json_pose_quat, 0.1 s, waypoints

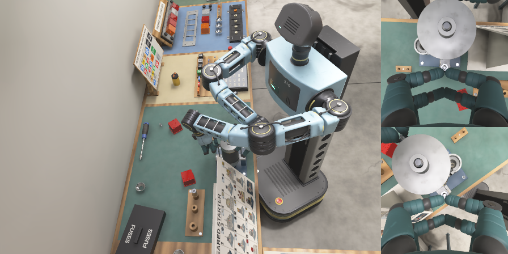R 335 54 954, 12 -28 -95, -91 -42 1, 0, tips 19 -8 109, 19 8 110, -19 5 108, -19 -5 108. L 450 -24 953, -28 14 -95, 47 88 0, 0, tips 19 8 109, 19 -8 109, -19 -4 107, -19 5 107. Base. Camera 696 677 2124, -14 -59 -80, -89 42 -16
{"right": {"position": [0.335, 0.054, 0.954], "rotation": [0.086, 0.833, -0.531, 0.128], "gripper": 0.000, "thumb": [0.019, -0.008, 0.109], "index": [0.019, 0.008, 0.110], "middle": [-0.019, 0.005, 0.108], "ring": [-0.019, -0.005, 0.108]}, "left": {"position": [0.450, -0.024, 0.953], "rotation": [0.154, -0.239, -0.958, -0.037], "gripper": 0.000, "thumb": [0.019, 0.008, 0.109], "index": [0.019, -0.008, 0.109], "middle": [-0.019, -0.004, 0.107], "ring": [-0.019, 0.005, 0.107]}, "base": [0.000, 0.000, 0.000]}

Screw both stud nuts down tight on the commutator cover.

{"right": {"position": [0.334, 0.054, 0.954], "rotation": [0.086, 0.832, -0.533, 0.129], "thumb": [0.019, -0.009, 0.109], "index": [0.019, 0.009, 0.109], "middle": [-0.019, 0.006, 0.108]}, "left": {"position": [0.449, -0.024, 0.953], "rotation": [0.152, -0.241, -0.958, -0.037], "thumb": [0.019, -0.008, 0.093], "index": [0.019, 0.013, 0.086], "middle": [-0.019, 0.014, 0.088], "ring": [-0.019, -0.013, 0.088]}}
